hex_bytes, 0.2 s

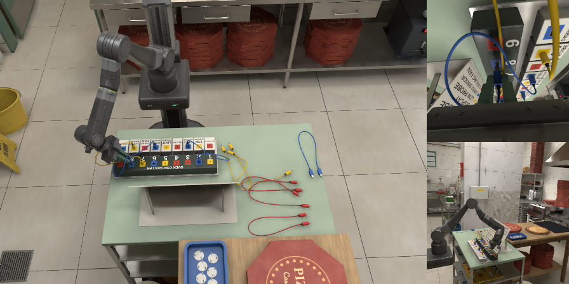R -398 1425 931, 57 82 2, -4 0 100, 14. Base. Camera 1536, -1 81 58, 100 1 0

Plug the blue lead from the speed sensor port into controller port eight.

7FB7FC829800800800FFF800800800
